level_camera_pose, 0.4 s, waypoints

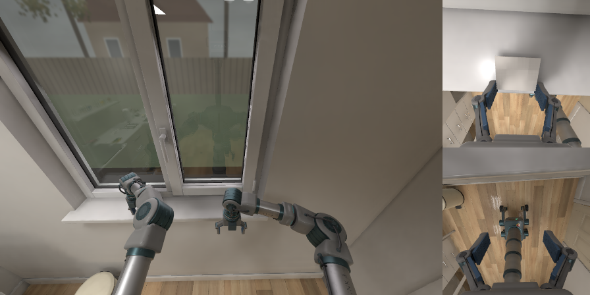R 43 672 366, 0 100 0, 100 0 0, 96. L -428 715 493, 0 100 -4, 100 1 2, 71. Base. Head 0 31. Camera 1015, 0 53 85, 100 0 0
R511668342500600500600500500096 L393679373500600496600501502071 B500500500 E500500

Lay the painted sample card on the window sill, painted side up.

L393681373500600496600500502063
